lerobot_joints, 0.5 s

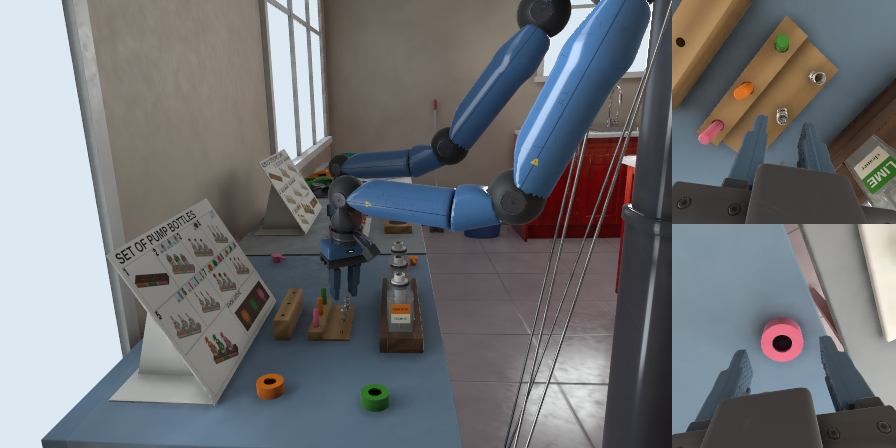R joints 20 29 56 0 -85 -5, 572 -393 59, 1 0 -100, -26 -97 0, 66. L joints -19 17 78 6 -87 -41, 532 32 77, 8 -15 -99, -87 -50 0, 32. Torso joints 831. Base. Camera 416 1052 499, 12 -96 -26, -99 -11 -5
{"right_j1.pos": 19.9, "right_j2.pos": 29.0, "right_j3.pos": 56.3, "right_j4.pos": 0.1, "right_j5.pos": -85.0, "right_j6.pos": -5.0, "right_grip.pos": 71, "left_j1.pos": -19.1, "left_j2.pos": 16.6, "left_j3.pos": 78.2, "left_j4.pos": 6.4, "left_j5.pos": -87.4, "left_j6.pos": -40.7, "left_grip.pos": 34, "t1.pos": 830.7, "forward.pos": 0.0, "left.pos": 0.0, "turn_left.pos": 0.0}

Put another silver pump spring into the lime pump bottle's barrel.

{"right_j1.pos": 19.8, "right_j2.pos": 29.0, "right_j3.pos": 56.3, "right_j4.pos": 0.1, "right_j5.pos": -85.0, "right_j6.pos": -5.0, "right_grip.pos": 71, "left_j1.pos": -19.1, "left_j2.pos": 17.0, "left_j3.pos": 72.5, "left_j4.pos": 6.5, "left_j5.pos": -82.2, "left_j6.pos": -41.3, "left_grip.pos": 0, "t1.pos": 830.7, "forward.pos": 0.1, "left.pos": 0.0, "turn_left.pos": 0.0}
